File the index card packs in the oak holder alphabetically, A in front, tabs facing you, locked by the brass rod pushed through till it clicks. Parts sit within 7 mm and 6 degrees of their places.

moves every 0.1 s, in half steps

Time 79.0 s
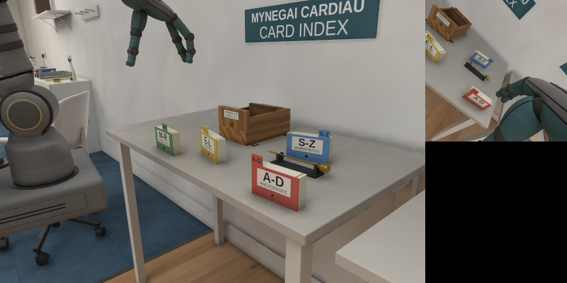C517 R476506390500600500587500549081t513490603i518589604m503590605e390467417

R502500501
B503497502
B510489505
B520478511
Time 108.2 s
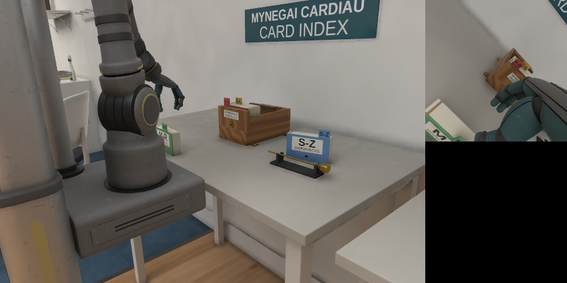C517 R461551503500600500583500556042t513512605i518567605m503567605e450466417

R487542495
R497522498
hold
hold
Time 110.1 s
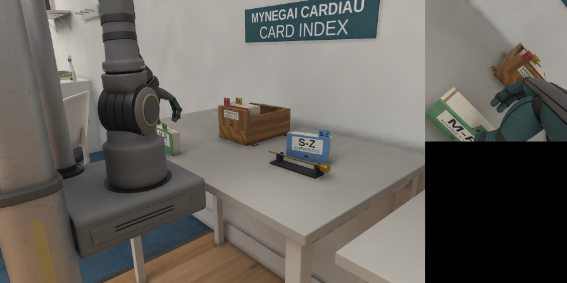C517 R459560502500600500583500556042t513512605i518567605m503567605e452467422

R502554501
R500544500
R501528498
R501514498
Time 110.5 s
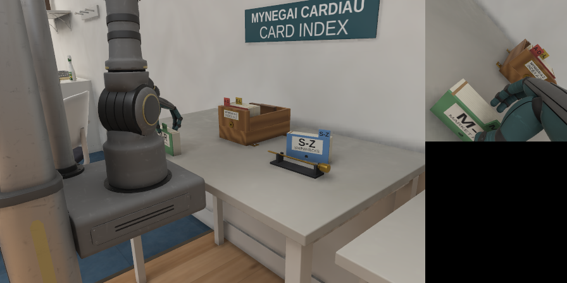C517 R459566502500600500583501556042t513512605i518567605m503567605e454468428

hold
Rt500503500i500497500m500498500
Rt500505500i500495500m500495500
Ri500495500
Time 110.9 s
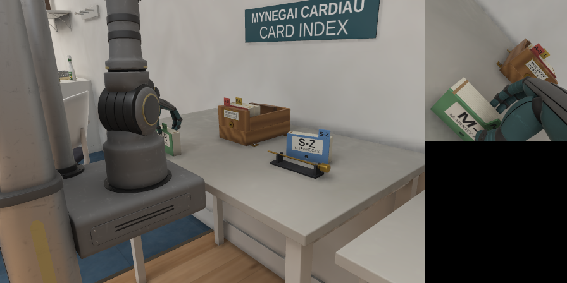C517 R459567502500600500583500556036t513515605i518563605m503564605e454468429

Rt500505500i500495500m500495500
Rt500504500i500495500m500495500
Rt500504500i500495500m500495500
Rt500504500i500494500m500495500
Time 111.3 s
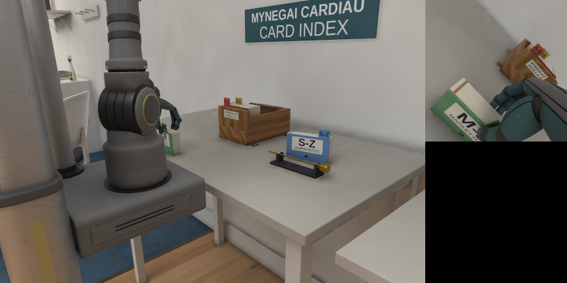C517 R459567502500600500583500556028t513519605i518559606m503559605e454468429

Rt500502499i500498499m500500499
Rt500508498i499496498m500499499
Rt501513497i499493498m500498499
Rt501514497i499492498m500496499
Ri500491498
Rm500495499
hold
Rm500496499
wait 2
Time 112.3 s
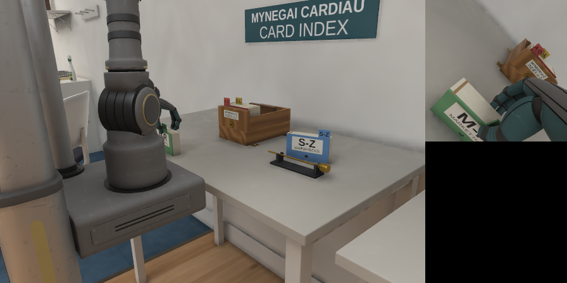C517 R459567502500600500583500556025t513520604i518558605m503558605e454468429

R503484499
R503464499
R503430499
R503400499
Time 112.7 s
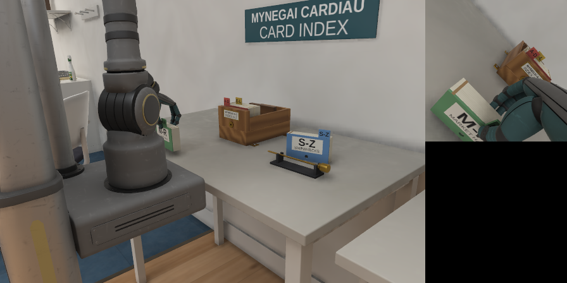C517 R459561502500600500583500556025t513520604i518558605m503558605e453467425

R508376502
R515362506
R532362512
R551368520498498499500
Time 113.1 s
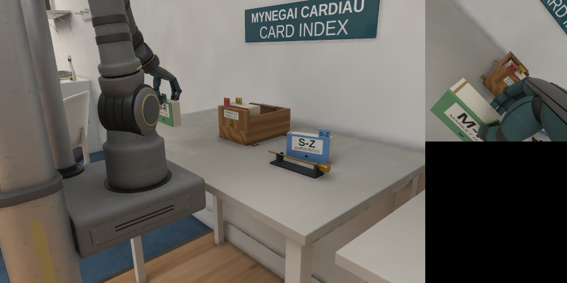C517 R462541504500600500583500556025t513520604i518558605m503558605e449466414

R577388531
R599410541498496496500
R617438549
R629460557498498496500
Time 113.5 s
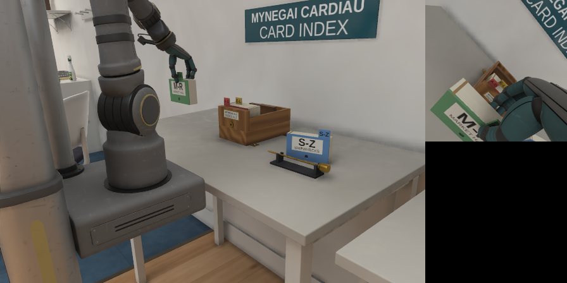C517 R476527510501600498582500557025t513520604i518558605m503558605e450466415

R635480558498498496500
R637490559498496496500
R638498557498496496500
R637498559498496496500
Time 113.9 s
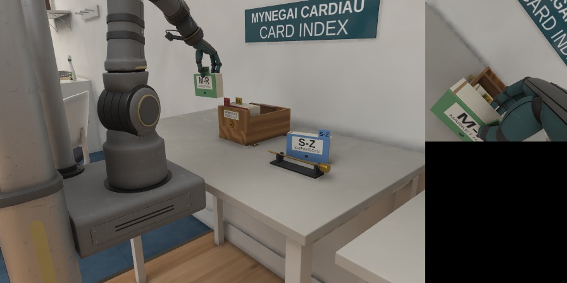C517 R497526520502600496581500558025t513520604i518558605m503558605e457467426

R637500559498498496500
R637500559498498496500
R637500559498498496500
R634502557498496496500
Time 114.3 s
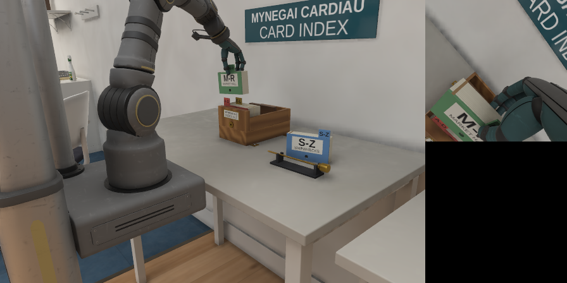C517 R518526529504600494580500559025t513520604i518558605m503558605e467472439

R617514549
R594528541
R559540525
R531542514
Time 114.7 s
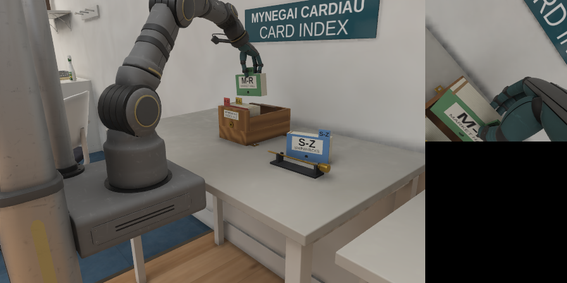C517 R532530535504600493580500560025t513520604i518558605m503558605e477480449

R511532504
hold
R501506498500500500500
hold
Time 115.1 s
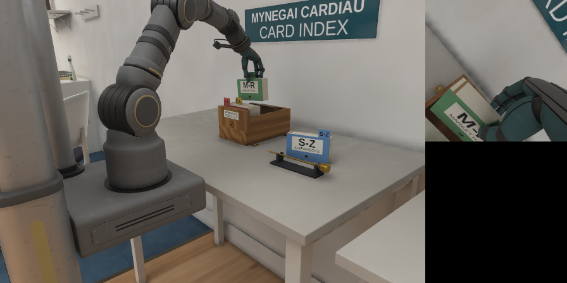C517 R533533536505600494580500560025t513520604i518558605m503558605e478481450

hold
hold
hold
hold
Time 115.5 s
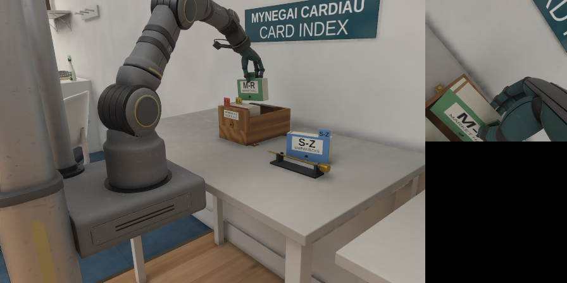C517 R533533536505600494580500560025t513520604i518558605m503558605e478481450

R499498497
hold
hold
hold
R499502497
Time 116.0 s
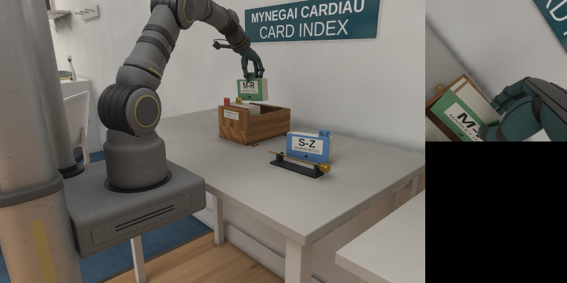C517 R533533535505600494580500560025t513520604i518558605m503558605e477481449

R498510496498498499500
R498522496
R499534497
R499540497
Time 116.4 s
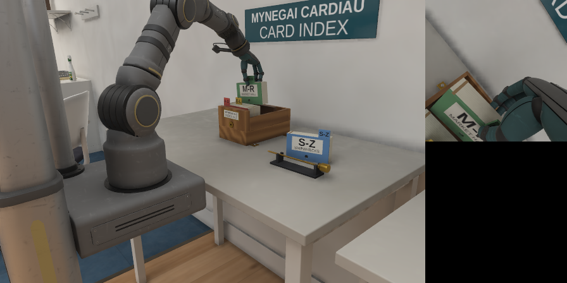C517 R532536535505600493579500561025t513520604i518558605m503558605e477481449

R499542497
R496536500
R494526503
R494522503502500501500
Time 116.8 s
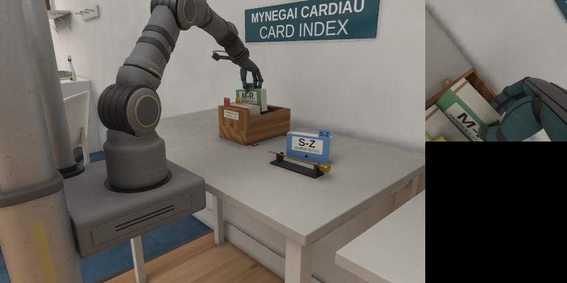C517 R532543535505600493579500561025t513520604i518558605m503558605e477481450

R497522501503500502500
R501528494506500506500
R506534490509500508500
R505538487511500509500
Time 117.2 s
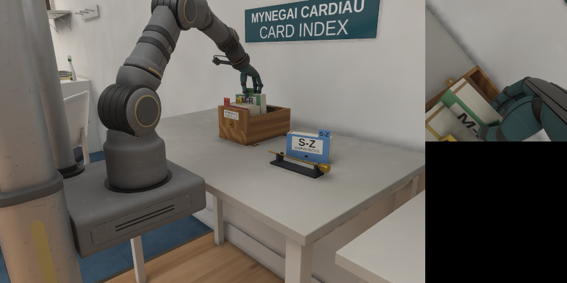C517 R531548535503600496579500561025t513520604i518558605m503558605e478481450

R505538487508502509500
R503530490498502515500
R505520496490500522500t500513497
R504512500481500528500
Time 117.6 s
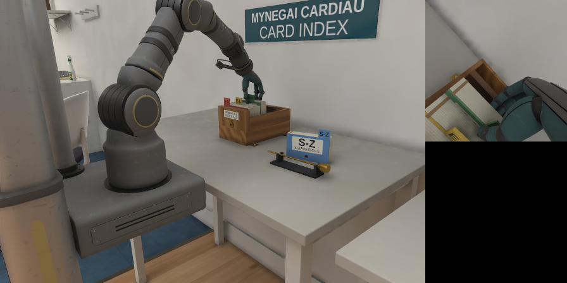C517 R532552534494600495579507560025t513520604i518558605m503558605e480482450

R503510502476500533500
R503510502475500534500
R503508499475500534500
R501506498483500525500
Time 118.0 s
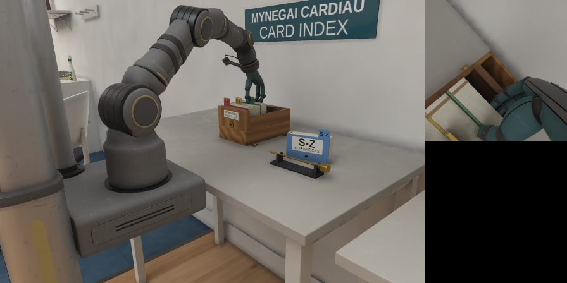C517 R532554534478596483576528558026t513520605i518559605m503559605e487491455

hold
hold
hold
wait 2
Rt500507498i500495499m500497499
